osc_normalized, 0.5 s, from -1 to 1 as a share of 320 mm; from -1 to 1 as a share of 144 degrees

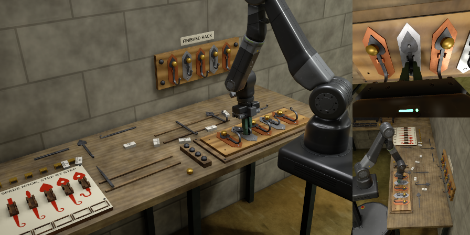R 389 17 843, -13 3 -99, -16 -99 -1, 9. Base. Camera -457 1108 1572, 69 -58 -43, -66 -75 -5

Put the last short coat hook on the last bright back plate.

[0.000, 0.002, -0.021, 0.000, 0.001, 0.000, 0.50, 0.000, 0.000, 0.000]
